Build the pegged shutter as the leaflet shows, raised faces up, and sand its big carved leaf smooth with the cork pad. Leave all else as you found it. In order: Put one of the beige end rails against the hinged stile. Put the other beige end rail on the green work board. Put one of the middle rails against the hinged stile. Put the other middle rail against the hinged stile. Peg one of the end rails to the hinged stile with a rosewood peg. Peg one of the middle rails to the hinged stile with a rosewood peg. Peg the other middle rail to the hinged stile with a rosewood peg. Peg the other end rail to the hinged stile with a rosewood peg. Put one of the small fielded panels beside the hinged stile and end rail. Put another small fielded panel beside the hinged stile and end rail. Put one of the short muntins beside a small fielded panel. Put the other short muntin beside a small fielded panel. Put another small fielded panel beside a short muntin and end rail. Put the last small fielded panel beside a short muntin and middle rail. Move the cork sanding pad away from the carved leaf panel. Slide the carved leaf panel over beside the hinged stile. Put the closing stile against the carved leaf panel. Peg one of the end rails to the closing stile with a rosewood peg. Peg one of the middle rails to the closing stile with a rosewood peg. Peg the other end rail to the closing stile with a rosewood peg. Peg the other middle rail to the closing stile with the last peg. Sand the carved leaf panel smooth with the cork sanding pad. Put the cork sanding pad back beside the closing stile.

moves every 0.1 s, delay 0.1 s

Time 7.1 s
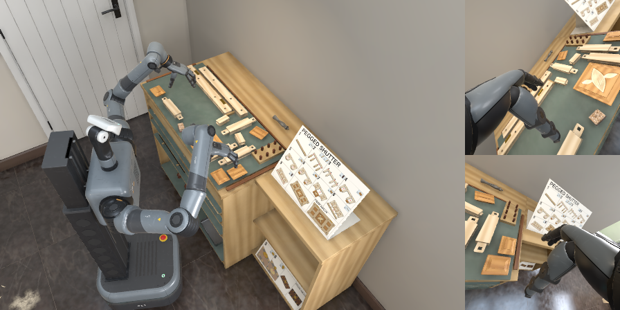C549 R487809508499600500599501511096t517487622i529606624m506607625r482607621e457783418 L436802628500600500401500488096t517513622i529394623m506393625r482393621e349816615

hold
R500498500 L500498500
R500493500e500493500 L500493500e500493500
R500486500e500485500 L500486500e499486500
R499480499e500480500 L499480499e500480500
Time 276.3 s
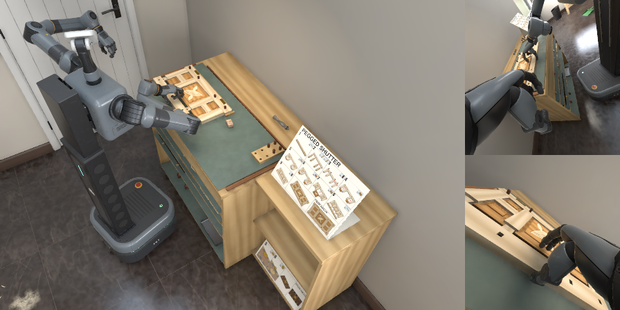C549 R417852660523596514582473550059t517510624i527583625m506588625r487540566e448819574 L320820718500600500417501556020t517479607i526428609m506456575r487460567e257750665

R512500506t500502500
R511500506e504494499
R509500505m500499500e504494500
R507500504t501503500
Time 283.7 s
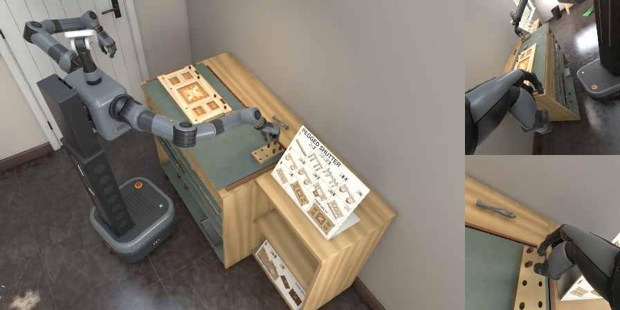C549 R546840568500600499599500517010t517528624i525565625m506544575r487540567e452770510 L320820718500600500417500556020t517479607i526428609m506456575r487460567e257750665

hold
hold
R500509500
R499517500501499501500
R499521500
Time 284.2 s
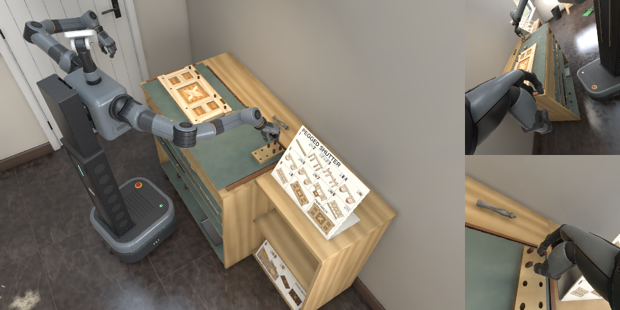C549 R546841568500600499599500517010t517528624i525565625m506544575r487540567e452771510 L320820718500600500417501556020t517479607i526428609m506456575r487460567e257750665

R500518500500500500500e503507503
R500515501e502503503
R500510501e501502502
Re500503500
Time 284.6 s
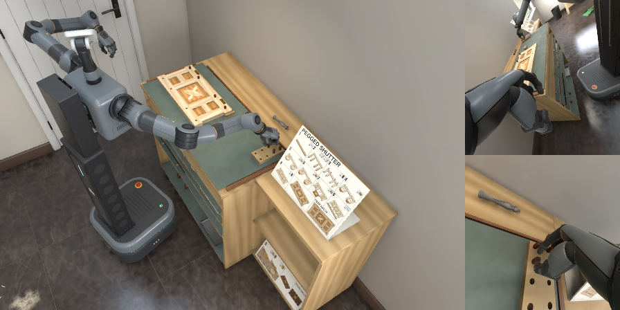C549 R546850569499600500598501518010t517528624i525565625m506544575r487540567e453774511 L320820718500600500417500556020t517479607i526428609m506456575r487460567e257750665

hold
R500500499
hold
hold
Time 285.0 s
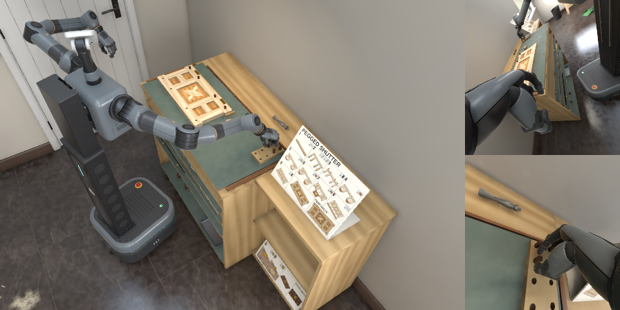C549 R546851569499600500598501518010t517528624i525565625m506544575r487540567e453774511 L320820718500600500417500556020t517479607i526428609m506456575r487460567e257750665

hold
Rt500506500i500495500
hold
Ri500495500
Rt500505500i500495500
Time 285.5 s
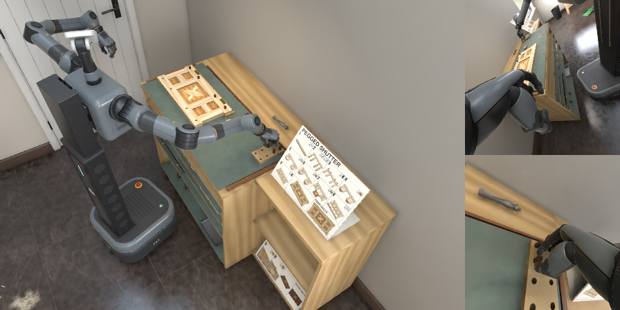C549 R546851569499600500598501518004t517532624i525561625m506544575r487540567e453774511 L320820718500600500417500556020t517479607i526428609m506456575r487460567e257750665

Rt500504500i500495500
Rt500505500i500494500
Rt501503499i500496499
Rt501508497i499492496m500500497r500500498
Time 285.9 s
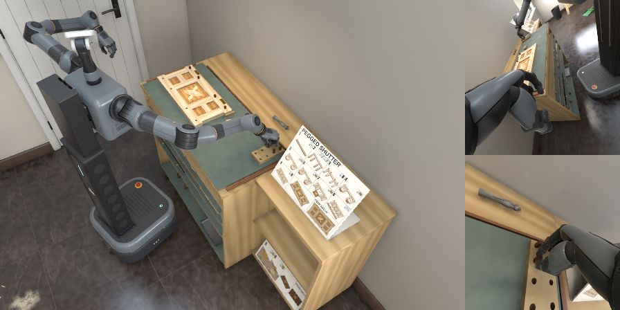C549 R546851569499600500598501518000t517535624i524558626m506544575r487540567e453774511 L320820718500600500417500556020t517479607i526428609m506456575r487460567e257750665

Rt502513495i499487494r500500497
Rm500500497
Rt503513496i499487495m500500497r500500497
Rm500500497r500500497
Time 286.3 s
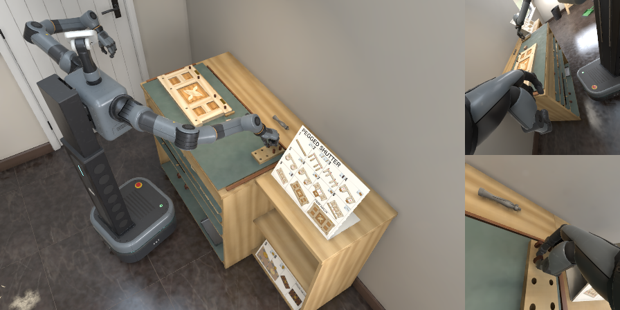C549 R546851569499600500598501518000t516537623i524556625m506544572r487540564e453774511 L320820718500600500417500556020t517479607i526428609m506456575r487460567e257750665

R500495500m500500497r500500497
R500486500
R498476501m500500497r500500497
R495468504500499500500
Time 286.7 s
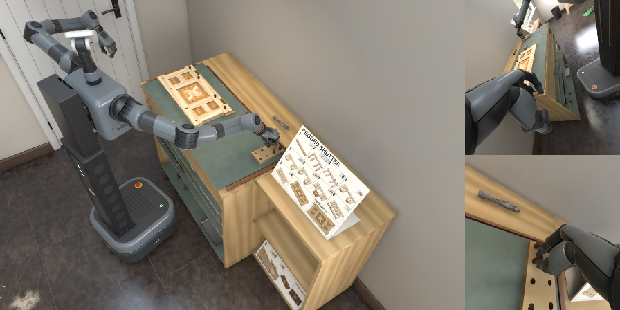C549 R546848568500600500598501518000t516537623i524556625m506544569r487540561e453773511 L320820718500600500417500556020t517479607i526428609m506456575r487460567e257750665

R486472513500496500500
R473486526500492501500m500500497r500501498
R464497535500489501500
R461501537500488500500
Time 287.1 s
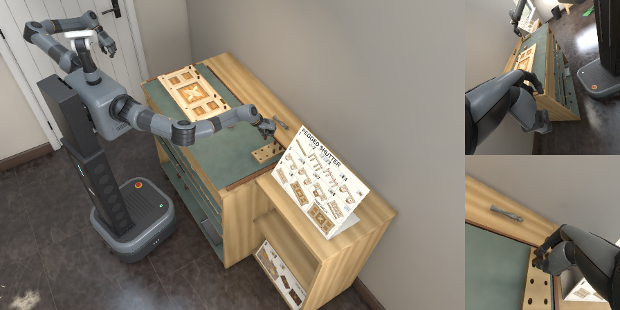C549 R540838575499600500597501524000t516537623i524556625m506544566r487541558e451766509 L320820718500600500417500556020t517479607i526428609m506456575r487460567e257750665

R460501538500488500500m500501499r500502499
R461500538500488500500
R461500538500487501500
R461501537500488501500
